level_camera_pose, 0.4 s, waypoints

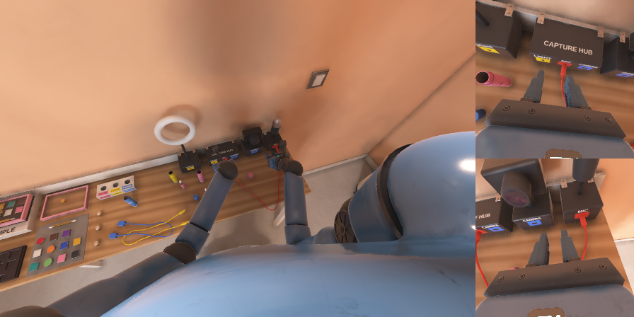R 164 778 511, -25 64 73, 95 0 32, 26. L -77 773 453, -18 79 59, 95 -1 30, 42. Base. Camera 1656, 0 85 53, 100 0 0
R541694378475564573595500532026 L481693363482579559595499530042 B500500500

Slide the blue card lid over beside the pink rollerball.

L459684341477565572595500531042
